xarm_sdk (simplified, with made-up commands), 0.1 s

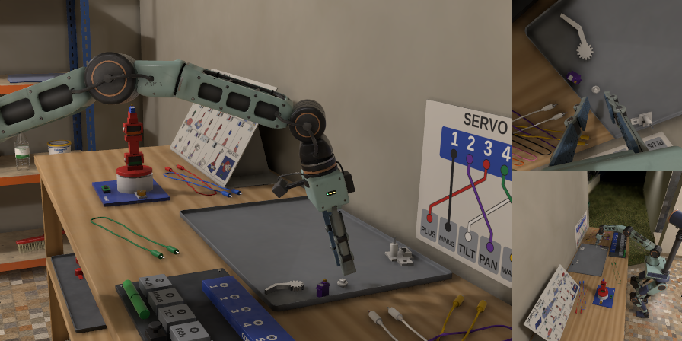R 725 -304 62, 27 -8 -96, 26 97 0, 35. Base. Camera 92 -1302 540, 39 88 -25, 91 -40 1
arm.set_servo_cartesian([724.9, -303.7, 62.1, -179.8, 16.5, 164.9])
arm.set_gripper_position(217)
base.move(0.0, 0.0, 0.0)

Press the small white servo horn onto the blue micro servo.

arm.set_servo_cartesian([724.6, -303.3, 52.1, -179.8, 16.5, 164.9])
base.move(0.0, 0.2, 0.0)
